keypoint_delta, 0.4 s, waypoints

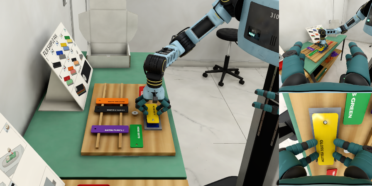R 73 680 1056, -1 100 0, -100 -1 -2, 32, tips 19 -24 109, 19 25 110, -19 25 110, -19 -24 109. L 380 405 750, -63 7 77, 78 7 63, 112, tips 19 66 131, 19 -66 131, -19 -66 131, -19 66 131. Base. Camera 719, 2 48 88, 100 -3 0

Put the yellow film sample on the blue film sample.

R500505500485500499514500499t500514491i500480487m500480487r500520486 L500500500501500501501500501 B500500500
